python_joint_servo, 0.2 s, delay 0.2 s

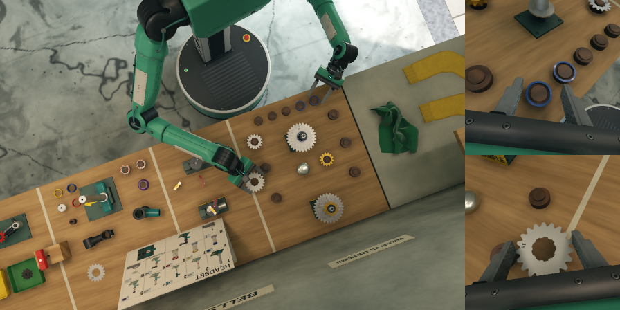R joints 30 36 -36 101 -141 59 11, 686 -206 58, 64 32 -70, 45 -89 0, 80. L joints -1 27 -3 121 -119 74 -38, 499 196 49, 40 -66 -63, -85 -52 1, 54. Torso joints 664. Base. Camera 652 -290 1457, -8 4 -100, 48 88 0
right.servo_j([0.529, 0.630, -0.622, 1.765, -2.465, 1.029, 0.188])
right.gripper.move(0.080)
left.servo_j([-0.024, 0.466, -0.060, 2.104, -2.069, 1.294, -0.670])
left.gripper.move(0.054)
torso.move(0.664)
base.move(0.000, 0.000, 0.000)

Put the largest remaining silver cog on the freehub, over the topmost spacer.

right.servo_j([0.648, 0.562, -0.689, 1.848, -2.359, 1.161, 0.125])
right.gripper.move(0.071)
